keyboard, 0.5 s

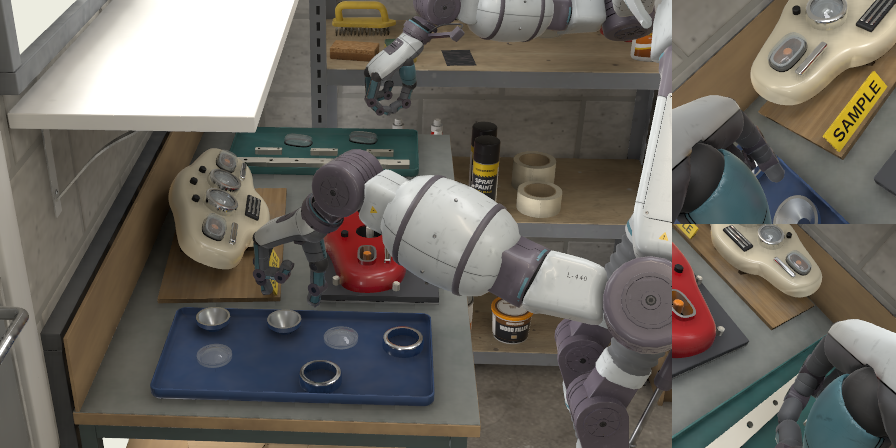R 107 806 1980, 0 100 0, -93 0 -37, 0, tips 24 48 133, 28 65 135, 9 54 86. L -81 847 1340, 1 100 0, 91 -1 -42, 40, tips 21 -16 153, 22 -100 155, 9 -54 93. Base. Camera 925, 0 48 88, 100 1 0

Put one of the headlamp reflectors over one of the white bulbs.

L> a6 f15 s6 q5 x1
